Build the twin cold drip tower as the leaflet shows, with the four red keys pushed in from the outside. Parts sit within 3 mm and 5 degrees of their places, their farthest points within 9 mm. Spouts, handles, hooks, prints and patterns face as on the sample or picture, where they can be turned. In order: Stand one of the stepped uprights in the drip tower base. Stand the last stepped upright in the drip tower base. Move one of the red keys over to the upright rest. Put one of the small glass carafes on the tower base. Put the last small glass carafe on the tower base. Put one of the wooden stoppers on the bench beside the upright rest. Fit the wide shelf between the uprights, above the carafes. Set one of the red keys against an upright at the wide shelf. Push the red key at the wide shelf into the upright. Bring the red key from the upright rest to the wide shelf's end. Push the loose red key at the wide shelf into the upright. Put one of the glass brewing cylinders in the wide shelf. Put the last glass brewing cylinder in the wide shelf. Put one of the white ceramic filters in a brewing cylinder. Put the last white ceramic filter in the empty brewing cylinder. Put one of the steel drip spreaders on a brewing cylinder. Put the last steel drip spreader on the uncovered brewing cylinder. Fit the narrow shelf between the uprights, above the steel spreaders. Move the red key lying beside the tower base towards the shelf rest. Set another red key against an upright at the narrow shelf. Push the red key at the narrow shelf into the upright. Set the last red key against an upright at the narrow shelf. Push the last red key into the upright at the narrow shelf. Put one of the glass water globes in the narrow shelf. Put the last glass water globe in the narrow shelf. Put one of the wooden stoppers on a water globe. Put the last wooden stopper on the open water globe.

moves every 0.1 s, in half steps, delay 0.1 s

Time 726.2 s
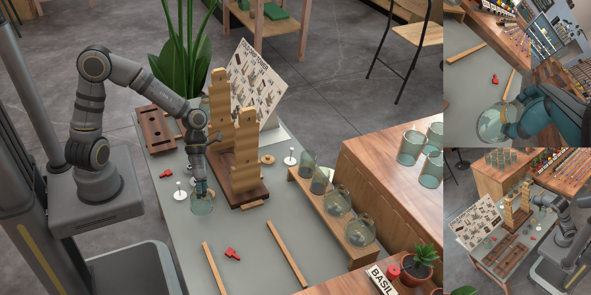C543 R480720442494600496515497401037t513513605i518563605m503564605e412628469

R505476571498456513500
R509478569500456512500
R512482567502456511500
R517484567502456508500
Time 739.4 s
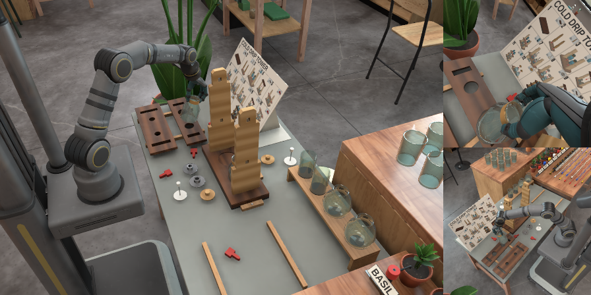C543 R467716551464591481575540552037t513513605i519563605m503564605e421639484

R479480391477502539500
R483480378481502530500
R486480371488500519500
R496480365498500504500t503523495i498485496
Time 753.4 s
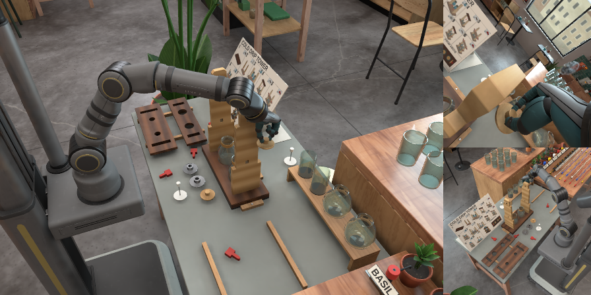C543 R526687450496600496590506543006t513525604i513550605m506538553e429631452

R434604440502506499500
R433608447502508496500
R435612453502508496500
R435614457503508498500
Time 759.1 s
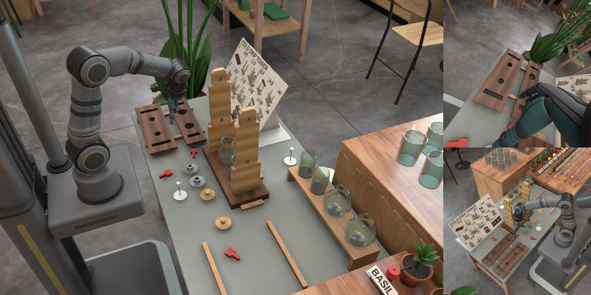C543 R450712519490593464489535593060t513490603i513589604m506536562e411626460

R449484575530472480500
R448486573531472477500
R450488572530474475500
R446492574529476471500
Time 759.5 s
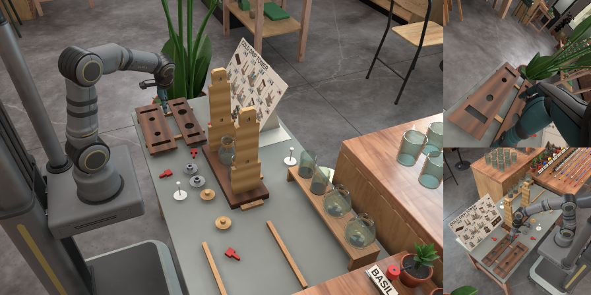C543 R440709534509598483474519595060t513490603i513589604m506536562e406625459

R443504576530480468500
R437520577530486468500
R438554565530492468500
R447588548528496469500
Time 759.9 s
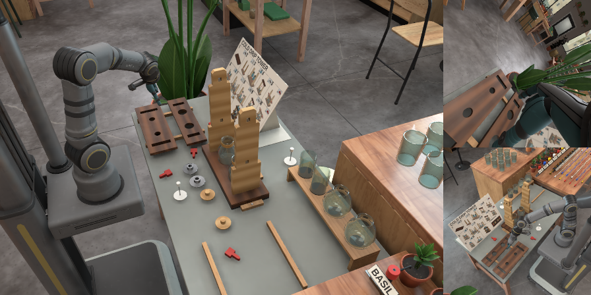C543 R431710548528596501466509594060t513490603i513589604m506536562e405625461

R466618521523498472500
R481628504520500479500
R492620495513500487500
R497602495
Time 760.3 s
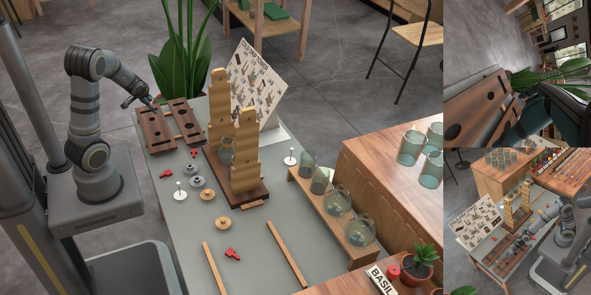C543 R425729553542590514466502594060t513490603i513589604m506536562e414629470

R498574497503500498500
R501552497
hold
R502512499
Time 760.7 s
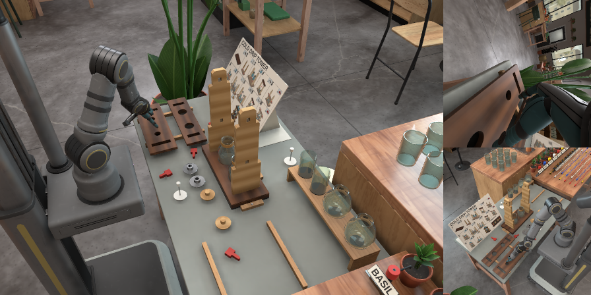C543 R425741552544589516466500594060t513490603i513589604m506536562e421634476

hold
hold
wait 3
R503498498
hold
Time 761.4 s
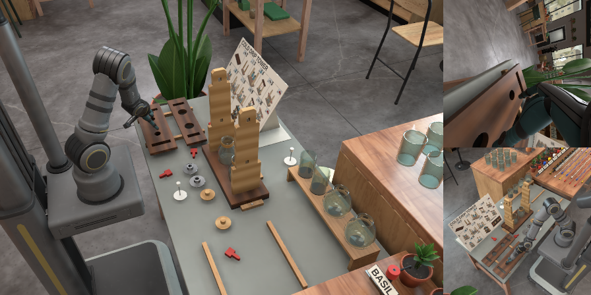C543 R425743552544588516466500594060t513490603i513589604m506536562e422635478

hold
R501498497
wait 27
R502504499
R502512499502500499500
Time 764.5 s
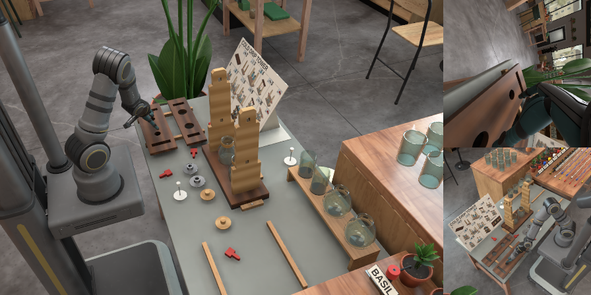C543 R425743552544589516466500594060t513490603i513589604m506536562e422635477

R502522499
R499528498502498499500
R499530498
R501526497
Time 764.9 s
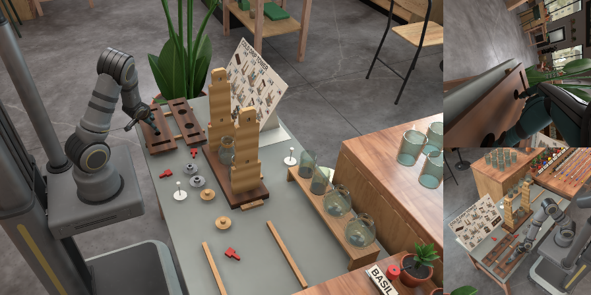C543 R425747552544588517465500594060t513490603i513589604m506536562e424638480

R502520499
R502516499e516516507
R502510499
hold
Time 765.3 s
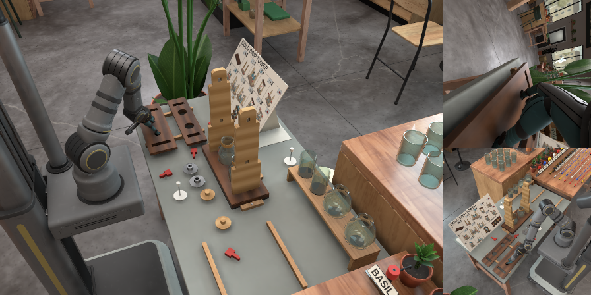C543 R425750552544588517465500594060t513490603i513589604m506536562e426640482

hold
R502500499
Rt500507501i500493501
Rt500512501i500487501
Rt500512501i500495501
Rt500513503i500488503m500500499
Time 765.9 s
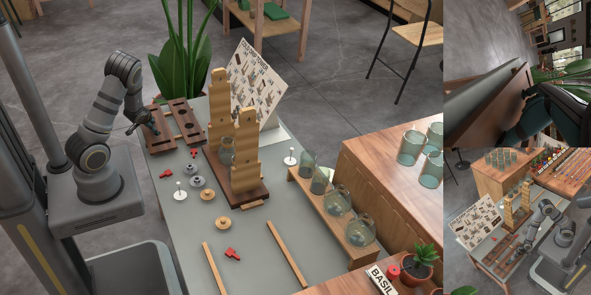C543 R425751552544588517465500594052t513494604i513583604m506536562e427641482

Rt500523503i501475503m500500498
Rt501531501i502464501m500500497
Rt501533500
Rm500500497
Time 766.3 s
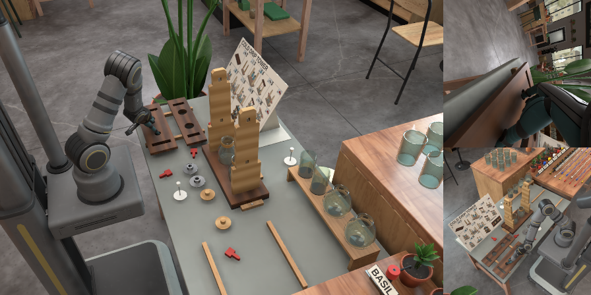C543 R425751552544588517465499594050t513496605i513583605m506536559e427641482

Ri502467500
Rm500500497
R501500497
R501490497
R502478499m500500498
R504450500497500499500
R509426499
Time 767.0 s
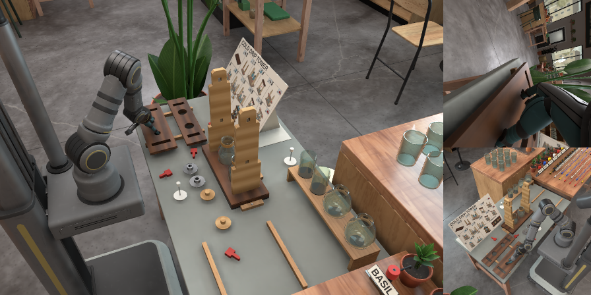C543 R425750552544588517465499594050t513497605i513583605m506536555e427640481

R520398498492500498500t500531500m500501499
R527386495486500497500
R528394497484498496500
R522414498486498499500
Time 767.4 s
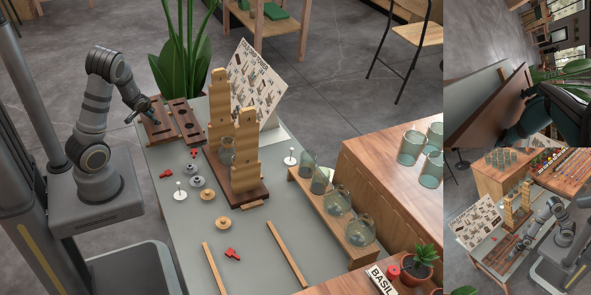C543 R428733552545588512465506593050t513497605i513583605m506537554e411629470

R521432499487498501500
R522440498488500500500
R528434497485500498500
R542414491476498496500
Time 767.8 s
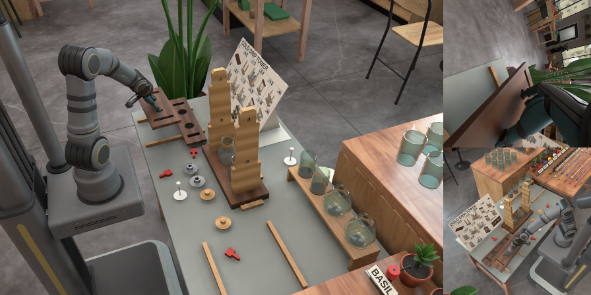C543 R431722552545589506464512592050t513497605i513583605m506537554e403627468

R553394487466498494500
R563382481463498492500
R568380478461500493500
R571382474464498494500
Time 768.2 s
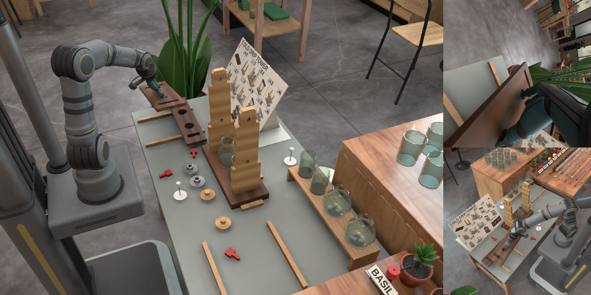C543 R440704549548587490463531588050t513497605i513583605m506537554e401626465

R571384471469498495500t502531501m500501499
R576388467475498497500
R575390462482498497500
R577392457
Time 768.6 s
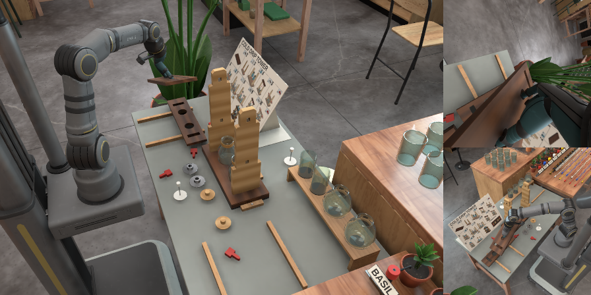C543 R450686544550583476463545581051t513497605i513583605m506538553e403626467

R578396451
R581400445504500500500
R582404439512502500500
R583408432519502500500
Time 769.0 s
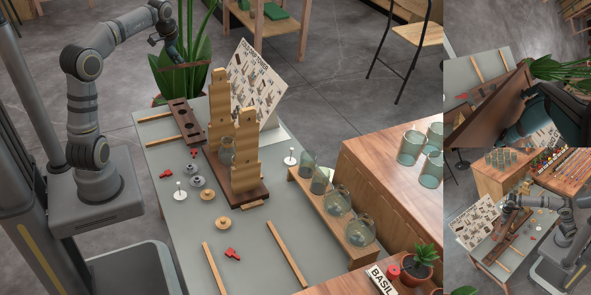C543 R463669536551582473463549579051t513497605i513583605m506538553e406627468

R584412426524502502500
R586420421529502501500
R587428415532502502500
R587436408532504502500
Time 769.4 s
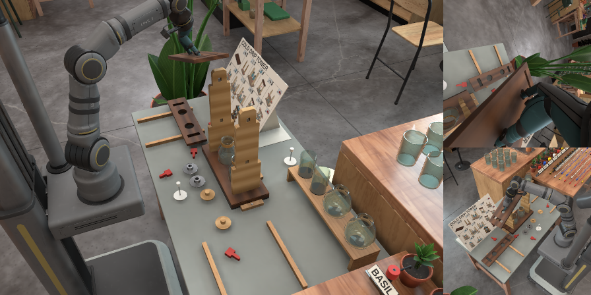C543 R479652523550586486463535586051t513497605i513583605m506538553e410626463

R586446402530504503500
R586462395527502502500
R582482395523502500500
R576510397519502500500
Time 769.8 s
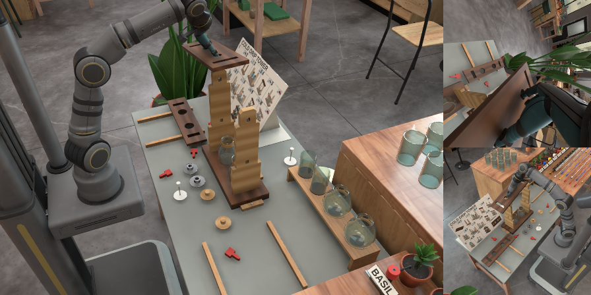C543 R492644509548588499464521591051t513497605i513583605m506538553e414627461

R562534412512502500500e524504493
R540554439507502500500e509500495
R520556467
R506550487
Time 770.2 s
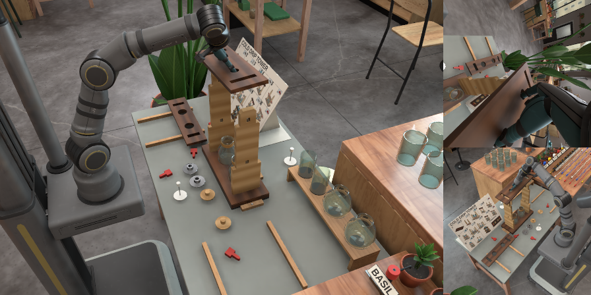C543 R504650493548588507465512593051t514496605i513583605m506538553e419628459

R502534496
hold
R500506500
hold
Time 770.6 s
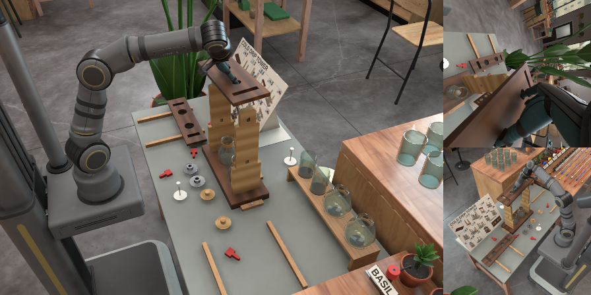C543 R504656493548587507465512593051t514496605i513583605m506538553e418627459

hold
hold
R502498499499500503500
R502500499500500507500
R503504498499500510500
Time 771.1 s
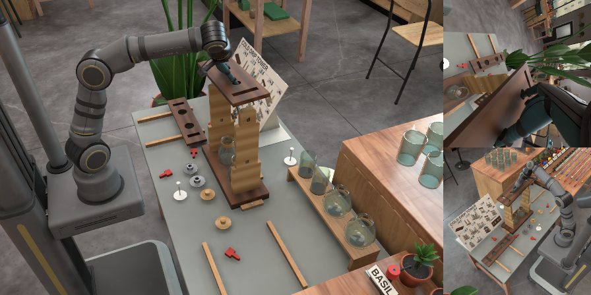C543 R504656493548588507465512593051t514496605i513583605m506538553e418628459

R502506496499500510500
R503506493
R504504491
R504502491498500501500
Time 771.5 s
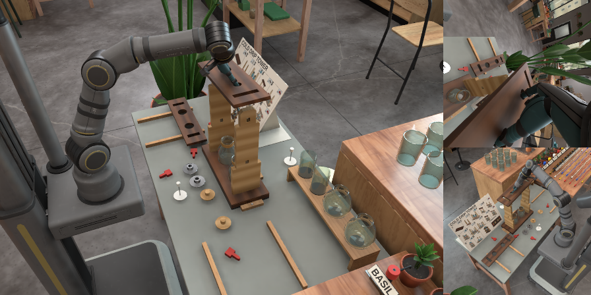C543 R504657492543590506465511593051t514496605i513583605m506538553e420628460

R504502491
R504502491
R504502491
R503504493503500501500
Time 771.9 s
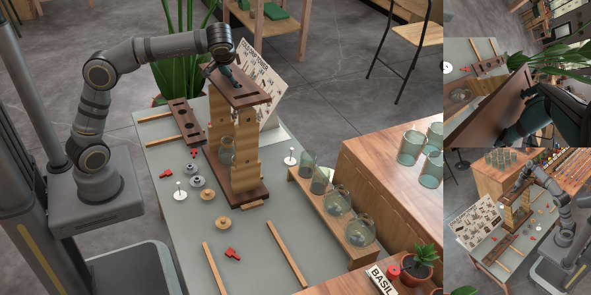C543 R505658491543590505464511593051t514496605i513583605m506538553e421629460

R501506497504500502500
R501510497507500503500
R499510498507500503500
R499510498508500502500
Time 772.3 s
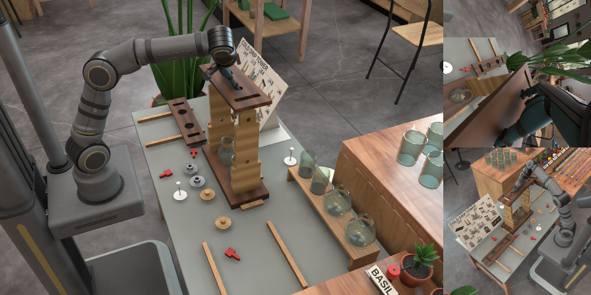C543 R505659490542591508464509593051t514497605i513583605m506538553e421629460

R500508500
R500504500504500502500
hold
hold
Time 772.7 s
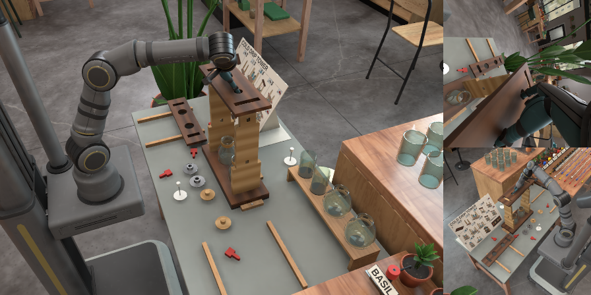C543 R505661490541591510464505593051t514497605i513583605m506538553e421629459

hold
hold
hold
R499500498
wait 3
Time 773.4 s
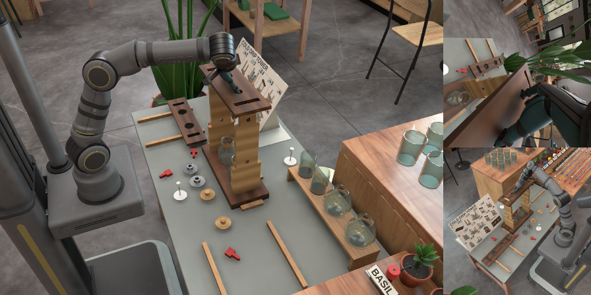C543 R505661490540591511464505593051t514497605i513583605m506538553e421629459

R501500497
R501502497502502499500
R501506497
R502506499501502497500
R501504497
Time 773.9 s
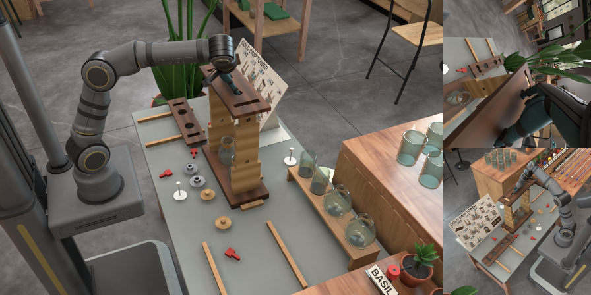C543 R505662490541591511465505594051t514497605i513583605m506538553e420628459

R502502496
R503502493
R504502491
R502502492
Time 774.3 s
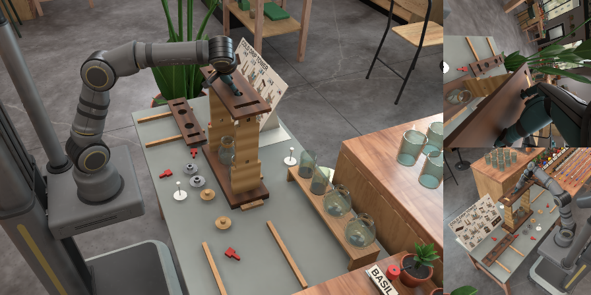C543 R505663489542590511465505594051t514497605i513583605m506538553e420628459

R502502492
R501502495
R501502497501500502500
R501502497
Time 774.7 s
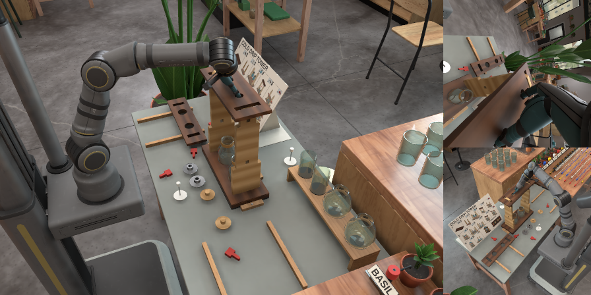C543 R506663489542590511465505594051t514497605i513583605m506538553e421628459

R500502500
hold
R500500500
hold
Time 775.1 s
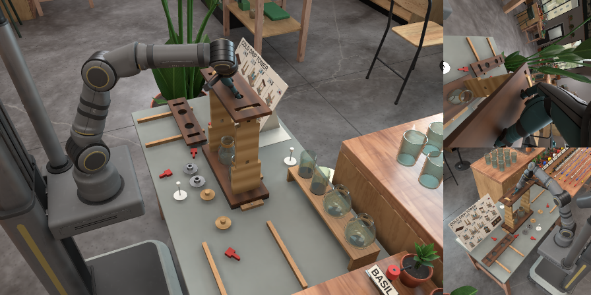C543 R506664489541591511465504594051t514496605i513583605m506538553e421628459

hold
R502502499503500501500
R500510500507500503500
R500522500509498504500
R500530500509498504500
R500538500
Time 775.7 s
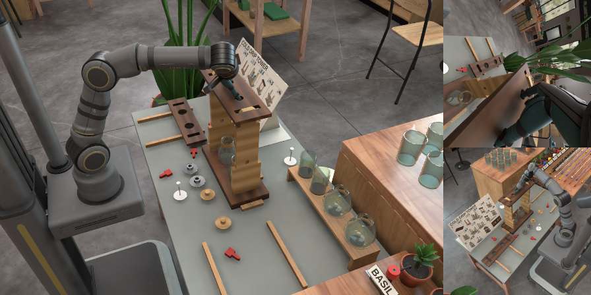C543 R506666489540591514465501594051t514496605i513583605m506538553e421629459

R500540500
R500536500
R500530500
R499528498
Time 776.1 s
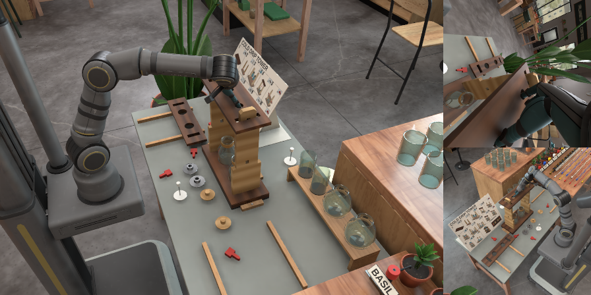C543 R506672489539591516464499593051t514496605i513583605m506538553e421629459

R499532498
R499544498
R502556499
R502566499501500497500
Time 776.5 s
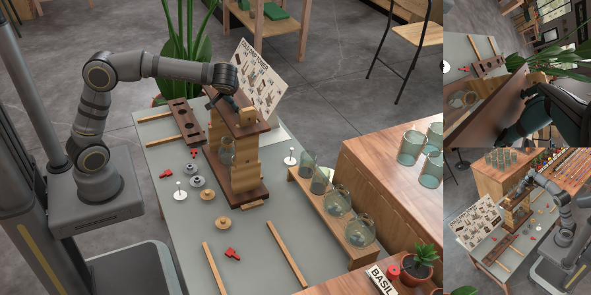C543 R505680489539591516464499593051t514496605i513583605m506538553e422629459

R501570497
R499570498
R499570498502500496500e510506513
R500570500503500493500
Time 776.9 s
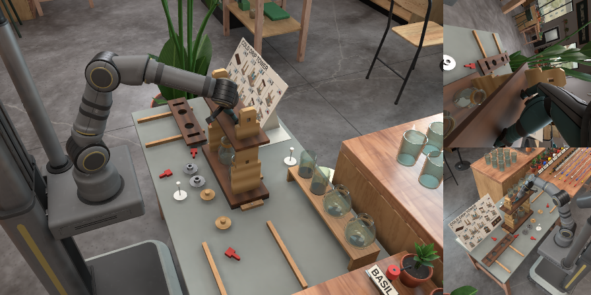C543 R506692489540590517464499593051t514496605i513583605m506538553e423630460

R499572498504500491500
R499572498503502489500
R499570498503502489500
R499564498504500491500
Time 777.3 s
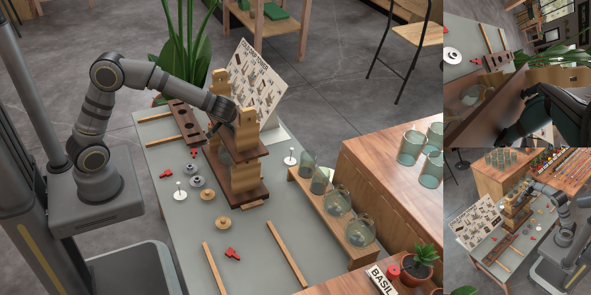C543 R506703489544588518464499593051t514496605i513583605m506538553e425631461

R499556498503500493500
R500544500501500495500
R500532500
R500522500
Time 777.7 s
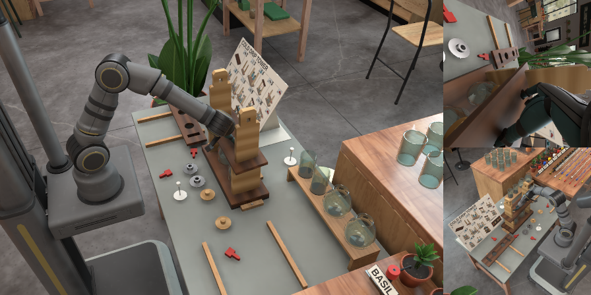C543 R506713489548585520465499594051t514496605i513583605m506538553e428632462

R502516499
R502510499
hold
hold
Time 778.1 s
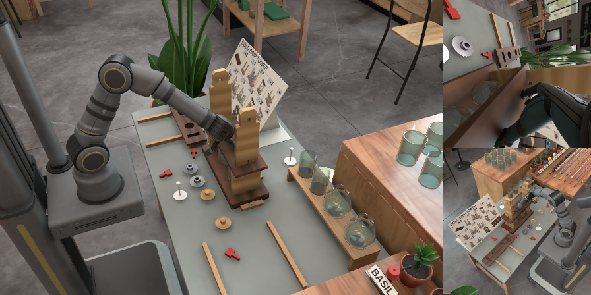C543 R506717489549585519465499594051t514496605i513583605m506538553e429633463

R500500500t500523501i500474501
Rt500508501i500491501
Rt500499500i500501500
Rt500499500
Rt500499500i500502500
Ri500501500
Rt501499500i501502500
Ri501502500
hold
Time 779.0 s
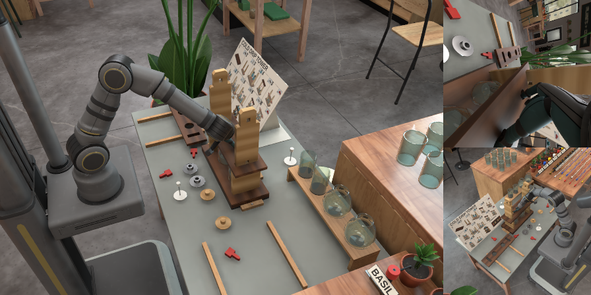C543 R506717489549585519465499594059t514492604i513588604m506538553e429633463

hold
hold
hold
hold
Ri500499500
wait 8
Rt500500499
hold
